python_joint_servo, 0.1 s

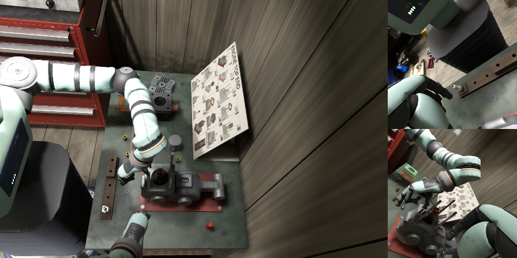R joints 59 56 -2 112 133 -111 25, 474 -185 1081, 8 19 -98, 36 91 21, 8, tips 13 25 105, 13 54 106, 5 36 62. L joints 90 31 -55 91 145 -118 -41, 440 -16 959, 25 -2 -97, 90 37 23, 49, tips 13 3 105, 12 -81 106, 5 -37 62. Torso joints 188. Base. Camera 512 -331 1797, 12 51 -85, 99 -2 13
right.servo_j([1.028, 0.969, -0.042, 1.946, 2.320, -1.931, 0.436])
right.gripper.move(0.008)
right.move_thumb(0.013, 0.025, 0.105)
right.move_index(0.013, 0.054, 0.106)
right.move_middle(0.005, 0.036, 0.062)
left.servo_j([1.564, 0.533, -0.959, 1.590, 2.534, -2.054, -0.710])
left.gripper.move(0.049)
left.move_thumb(0.013, 0.003, 0.105)
left.move_index(0.012, -0.081, 0.106)
left.move_middle(0.005, -0.037, 0.062)
torso.move(0.188)
base.move(0.000, 0.000, 0.000)

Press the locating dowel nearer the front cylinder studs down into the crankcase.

right.servo_j([1.031, 0.968, -0.043, 1.942, 2.319, -1.931, 0.435])
right.move_thumb(0.013, 0.024, 0.105)
left.servo_j([1.562, 0.536, -0.958, 1.592, 2.533, -2.054, -0.712])
